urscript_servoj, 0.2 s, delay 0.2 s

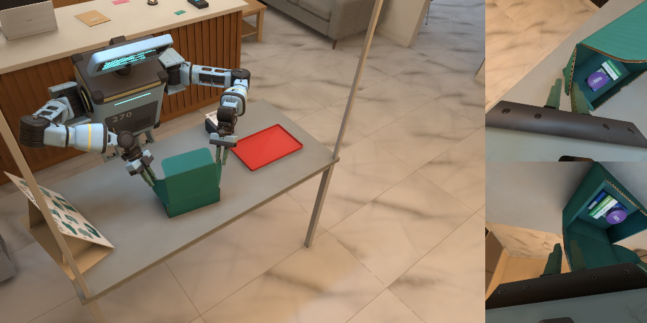R joints 140 36 -119 122 -114 53 63, 518 -102 1004, 54 22 -81, -52 85 -11, 18. L joints 110 54 -83 106 84 -59 -4, 574 195 1005, 41 -41 -81, -81 -57 -12, 19. Torso joints 430. Base. Camera 1581 -467 2178, -57 44 -70, 58 81 4
servoj([2.4517, 0.6216, -2.0717, 2.1224, -1.9946, 0.9283, 1.1053]) # right
rq_move(214) # right
servoj([1.9263, 0.9407, -1.4573, 1.8502, 1.4697, -1.0249, -0.0687]) # left
rq_move(212) # left
set_torso([0.430])
set_base([0.000, 0.000, 0.0000])

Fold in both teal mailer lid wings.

servoj([2.4523, 0.6249, -2.0719, 2.1253, -1.9964, 0.9288, 1.1052]) # right
rq_move(255) # right
servoj([1.9242, 0.9420, -1.4573, 1.8520, 1.4675, -1.0230, -0.0683]) # left
rq_move(255) # left
set_base([0.000, 0.000, -0.0002])
